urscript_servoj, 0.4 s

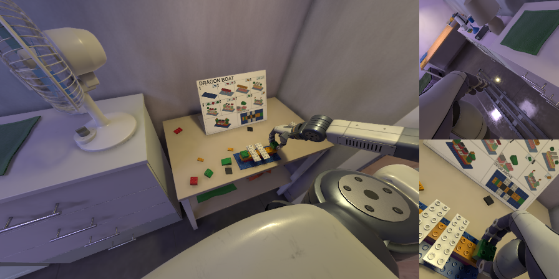R joints 78 114 -105 121 57 -32 37, 345 -531 79, 0 1 -100, 97 -23 0, 26, tips 15 25 124, 24 66 125, 6 66 125, -10 43 56, -22 42 51. L joints -4 143 56 115 124 -115 112, 323 242 522, -5 4 -100, -45 -89 -2, 96, tips 15 12 123, 21 -106 124, 4 -106 125, -13 -107 122, -28 -104 102. Torso joints 630. Base. Head -29 48. Camera 118 -38 600, 58 -33 -74, -49 -87 0
servoj([1.3594, 1.9907, -1.8317, 2.1034, 0.9995, -0.5613, 0.6498]) # right
rq_move(186) # right
set_thumb([0.015, 0.025, 0.124]) # right
set_index([0.024, 0.066, 0.125]) # right
set_middle([0.006, 0.066, 0.125]) # right
set_ring([-0.010, 0.043, 0.056]) # right
set_little([-0.022, 0.042, 0.051]) # right
servoj([-0.0688, 2.5008, 0.9764, 2.0016, 2.1575, -2.0137, 1.9491]) # left
rq_move(0) # left
set_thumb([0.015, 0.012, 0.123]) # left
set_index([0.021, -0.106, 0.124]) # left
set_middle([0.004, -0.106, 0.125]) # left
set_ring([-0.013, -0.107, 0.122]) # left
set_little([-0.028, -0.104, 0.102]) # left
set_torso([0.630])
set_base([0.000, 0.000, 0.0000])
set_head([-0.5111, 0.8403])

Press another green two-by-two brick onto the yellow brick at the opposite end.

servoj([1.3609, 1.9845, -1.8524, 2.0978, 0.9652, -0.5501, 0.6703]) # right
rq_move(226) # right
set_thumb([0.017, 0.051, 0.116]) # right
set_index([0.022, 0.054, 0.121]) # right
set_middle([0.006, 0.053, 0.121]) # right
set_ring([-0.010, 0.042, 0.056]) # right
set_little([-0.021, 0.041, 0.051]) # right
servoj([-0.0695, 2.5021, 0.9764, 2.0011, 2.1574, -2.0133, 1.9492]) # left
set_base([0.000, 0.000, -0.0001])
set_head([-0.5094, 0.8403])
